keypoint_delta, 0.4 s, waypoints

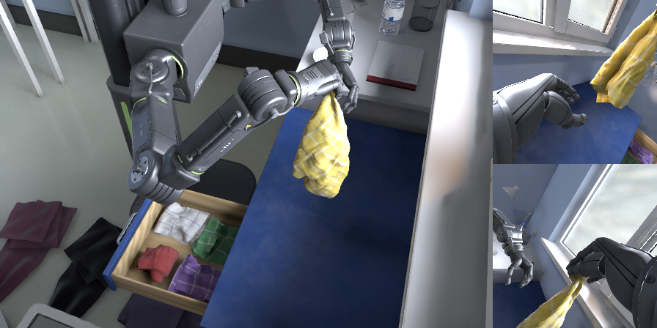R 144 658 749, 39 82 43, 75 -55 37, 0, tips 12 39 105, 18 43 106, 4 42 107, -10 39 102, -23 40 92. L 195 857 899, -52 55 -65, -78 0 63, 29, tips 13 -18 105, 18 -60 105, 3 -60 105, -11 -60 102, -23 -62 92. Base. Camera 1217, -2 77 64, 100 3 0

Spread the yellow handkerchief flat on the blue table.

R502485510493494518486492525t503523490i498485493m500490495r500501500l500501500 L500500500496500503503500497t500499500m500499500r500500500l500500500 B500500500
